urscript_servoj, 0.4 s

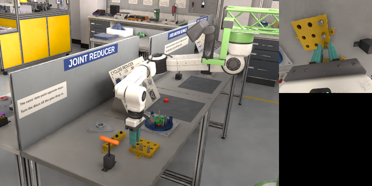R joints 0 83 -98 84 -96 82 -86, 702 361 905, 0 0 -100, 16 99 0, 22. Torso joints 432. Base. Camera 364 1418 1570, 27 -89 -36, -95 -31 4
servoj([0.0045, 1.4462, -1.7065, 1.4607, -1.6786, 1.4247, -1.5055])
rq_move(194)
set_torso([0.432])
set_base([0.000, 0.000, 0.0000])

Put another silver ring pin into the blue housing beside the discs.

servoj([0.0031, 1.4456, -1.7117, 1.4646, -1.6874, 1.4183, -1.4976])
rq_move(254)
